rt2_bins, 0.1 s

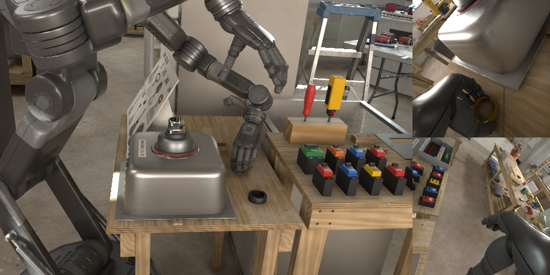R 529 -187 391, -1 0 -100, 100 0 -1, 96, tips 15 -12 123, 21 106 124, 4 106 125, -13 107 122, -28 104 102. L 462 165 15, 0 0 -100, 7 100 0, 50, tips 15 -13 124, 21 -78 126, 4 -79 125, -12 -72 122, -27 -74 109. Base. Camera 675 -995 623, -25 88 -41, 95 30 7

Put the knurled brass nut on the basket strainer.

0 128 128 128 128 128 128 0 128 128 128 128 128 128 128 128 128 128 128 128 128 128 128 128 128 135 128 128 132 161 128 129 128 128 128 128 128 128 128 128 128 128 128 128 128 128 128 128
